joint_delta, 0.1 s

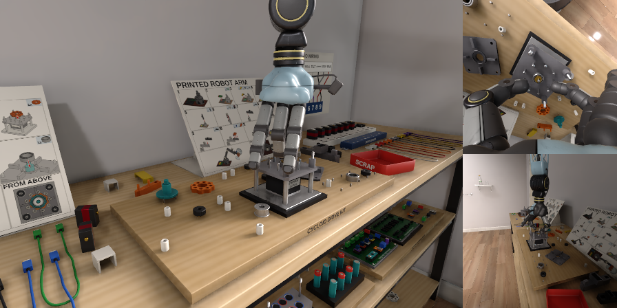R joints -35 60 1 115 -12 5 -77, 490 314 124, 0 0 -100, -57 82 0, 38, tips 0 -32 158, 30 124 157, 0 30 160, -30 124 157. Torso joints 858. Camera 73 726 293, 80 -53 -29, -55 -83 -1

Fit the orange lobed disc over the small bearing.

R499486502489534525538517t500491506i500500500m500509506r500500500
